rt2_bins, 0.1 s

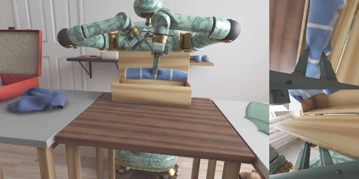R 344 43 212, -11 69 -71, 8 -71 -70, 20. L 478 70 150, -10 -10 -99, -100 -1 10, 24. Base. Camera 1286 121 272, -95 -17 -26, -18 98 2

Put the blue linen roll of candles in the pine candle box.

0 128 128 128 128 128 128 214 127 128 128 128 129 128 217 128 128 128
